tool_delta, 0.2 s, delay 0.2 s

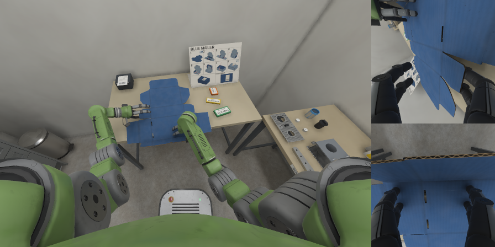R -7 747 422, -6 94 32, -99 -1 -15, 126, tips 18 -75 146, 18 75 146, -18 75 146, -18 -74 146. L -264 664 518, 77 48 42, -60 77 21, 87, tips 18 52 147, 18 -51 147, -18 -51 147, -18 51 147. Base. Head 0 57. Camera 1561, 0 84 54, 100 0 0

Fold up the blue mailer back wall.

R503500512501501500492t499506502i500497501m500498501r500504501 L504478546505502502499t500499500i500500500m500500500r500499501 B500500500
